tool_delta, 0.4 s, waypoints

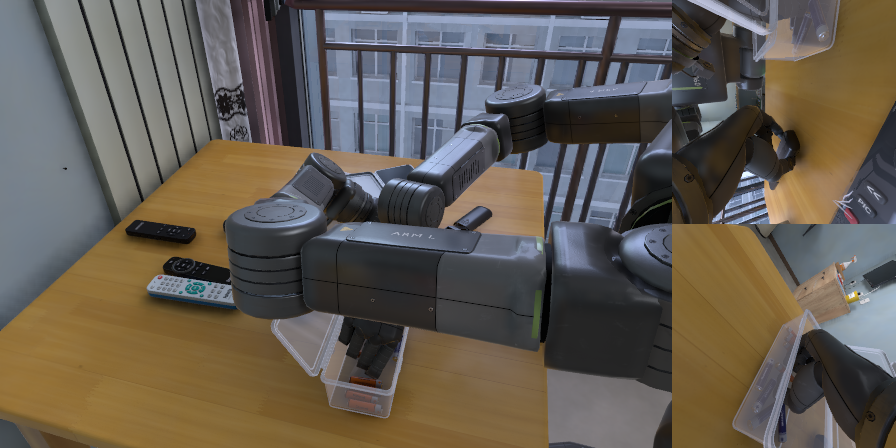R 20 573 479, -28 96 0, -21 -6 -98, 5, tips 18 32 106, 18 62 108, 6 43 74, -10 40 66, -22 39 59. L 106 560 684, 47 76 45, -69 -1 72, 17, tips 13 -26 124, 14 -70 125, 7 -45 62, -10 -43 55, -22 -42 51. Base. Camera 573, -3 58 82, 100 5 0

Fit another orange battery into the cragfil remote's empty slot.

R500498501500500500495t500504501i501495500m500500500r500500500l501500499 L502499506500500499485t507461483i508541481m500501501r500500500l500500500 B499500500
